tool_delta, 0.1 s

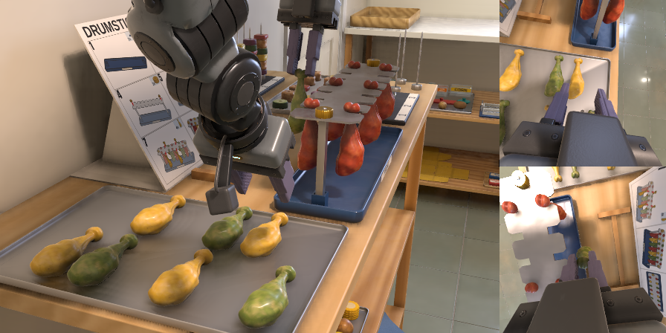R 88 210 1007, -13 94 -32, -93 0 37, 21. L 18 281 666, 24 76 60, 92 3 -40, 45. Base. Camera 397, 0 36 93, 100 0 0

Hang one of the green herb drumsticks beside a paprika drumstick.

R445501485500500500495 L471518493499468500500 B500500500
